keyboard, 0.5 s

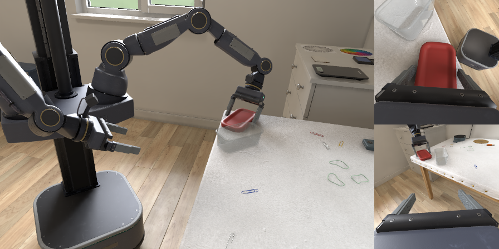R -157 424 686, 78 47 41, 46 -1 -89, 110. L 230 500 1000, -36 82 -44, -78 -1 62, 108. Camera 1273, 1 47 88, 100 -3 0

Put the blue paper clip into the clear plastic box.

R> a1 L> r14 s1 z2
